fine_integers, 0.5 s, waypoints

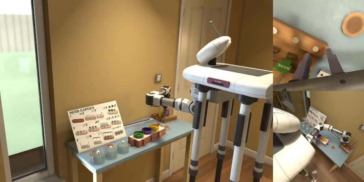R 741 -217 88, 0 0 -100, -62 79 0, 36. Base. Camera -710 1349 900, 74 -62 -28, -64 -77 3
74143,-21731,8764,10228,-29663,-38,3606,0,0,0

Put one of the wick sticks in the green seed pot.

74481,-22454,7955,10239,-29702,54,3606,-10,8,-1
